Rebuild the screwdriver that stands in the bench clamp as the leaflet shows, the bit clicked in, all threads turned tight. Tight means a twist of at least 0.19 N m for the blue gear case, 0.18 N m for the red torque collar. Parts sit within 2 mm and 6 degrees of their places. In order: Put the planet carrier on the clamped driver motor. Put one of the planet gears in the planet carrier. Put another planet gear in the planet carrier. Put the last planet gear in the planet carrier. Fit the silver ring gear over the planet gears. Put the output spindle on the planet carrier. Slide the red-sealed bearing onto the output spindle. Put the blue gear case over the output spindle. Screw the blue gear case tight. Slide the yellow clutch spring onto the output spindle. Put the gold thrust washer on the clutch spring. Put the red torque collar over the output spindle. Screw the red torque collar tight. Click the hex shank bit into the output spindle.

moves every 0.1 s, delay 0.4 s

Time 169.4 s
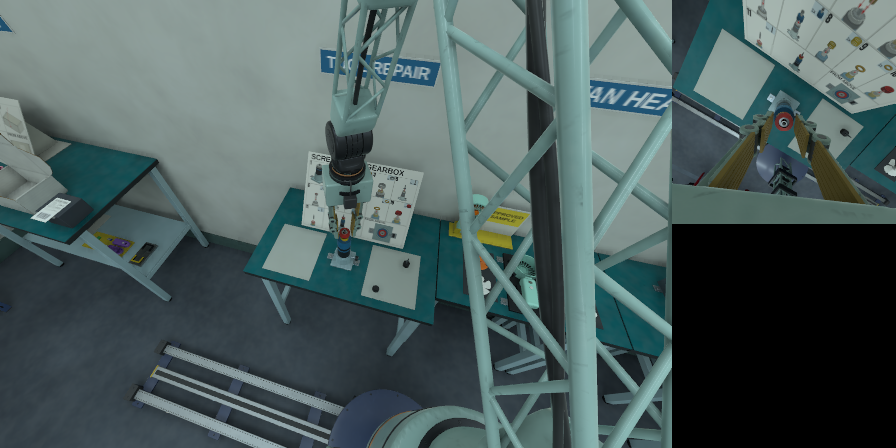C552 R505668375500600500597500524043e520475331

R500500500500458500500
R500500500500458500500
R500500500500457500500
R500500500500457500500
R500500500500458500500
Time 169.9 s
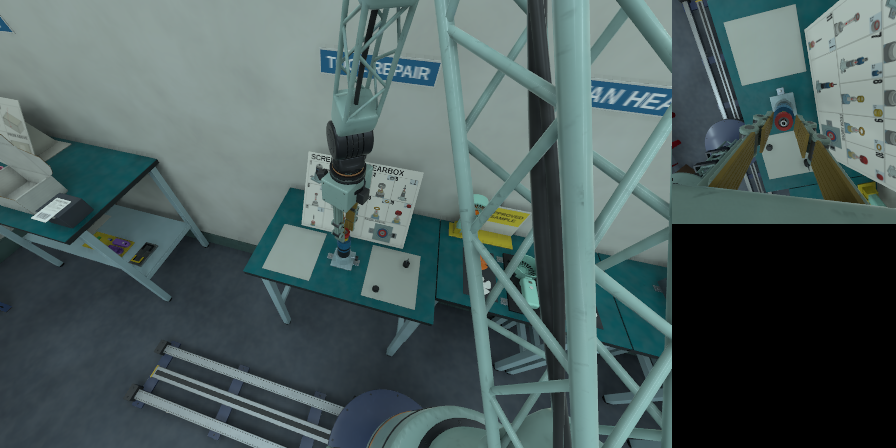C552 R505668375500600500553500585043e520475331

R500500500500458500500
R500500500500457500500
R500500500500457500500
R500500500500457500500
R500500500500457500500
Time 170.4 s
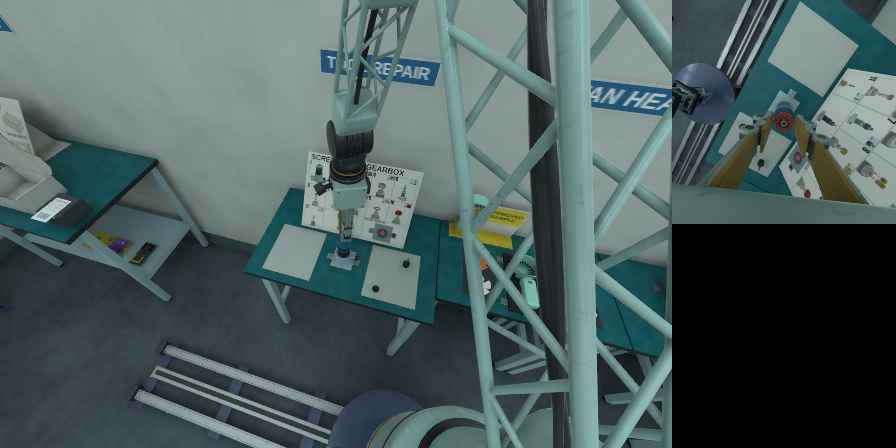C552 R505668375500600500479500598043e520475331

R500500500500458500500
R500500500500458500500
R500500500500457500500
R500500500500457500500
R500500500500467500500
